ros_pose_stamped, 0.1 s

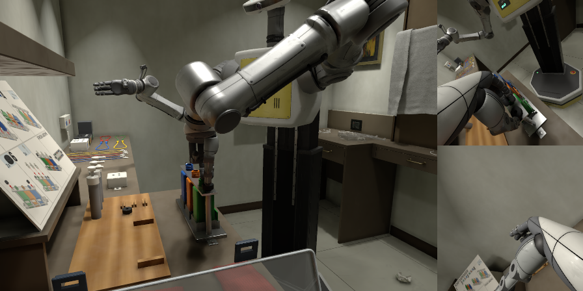R 411 -560 375, 76 65 -4, 65 -76 -9, 104, tips 9 -10 133, 25 112 135, 7 113 135, -11 113 131. L 562 125 157, -1 1 -100, 67 74 0, 32, tips 15 -26 134, 26 -75 135, 7 -74 135, -11 -43 71. Base. Camera 1033 573 361, -74 -65 -20, -66 75 -1
right_pose: {position: {x: 0.4106, y: -0.5602, z: 0.3754}, orientation: {x: -0.685, y: -0.220, z: -0.640, w: 0.269}}
right_gripper: {position: 0.1037}
right_thumb: {thumb_x: 0.0088, thumb_y: -0.0100, thumb_z: 0.1331}
right_index: {index_x: 0.0249, index_y: 0.1122, index_z: 0.1349}
right_middle: {middle_x: 0.0065, middle_y: 0.1127, middle_z: 0.1353}
right_ring: {ring_x: -0.0114, ring_y: 0.1131, ring_z: 0.1313}
left_pose: {position: {x: 0.5616, y: 0.1250, z: 0.1572}, orientation: {x: -0.359, y: -0.933, z: -0.004, w: 0.005}}
left_gripper: {position: 0.0320}
left_thumb: {thumb_x: 0.0146, thumb_y: -0.0265, thumb_z: 0.1338}
left_index: {index_x: 0.0256, index_y: -0.0748, index_z: 0.1354}
left_middle: {middle_x: 0.0068, middle_y: -0.0744, middle_z: 0.1349}
left_ring: {ring_x: -0.0107, ring_y: -0.0433, ring_z: 0.0712}
base: {forward: 0.0000, left: 0.0000, turn_left: 0.000}

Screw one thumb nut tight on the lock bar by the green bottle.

right_pose: {position: {x: 0.4106, y: -0.5605, z: 0.3752}, orientation: {x: -0.685, y: -0.220, z: -0.641, w: 0.269}}
left_pose: {position: {x: 0.5619, y: 0.1258, z: 0.1574}, orientation: {x: -0.127, y: -0.992, z: 0.000, w: 0.001}}
left_thumb: {thumb_x: 0.0151, thumb_y: -0.0265, thumb_z: 0.1339}
left_middle: {middle_x: 0.0070, middle_y: -0.0751, middle_z: 0.1349}
left_ring: {ring_x: -0.0107, ring_y: -0.0432, ring_z: 0.0716}
base: {forward: 0.0000, left: 0.0001, turn_left: 0.000}
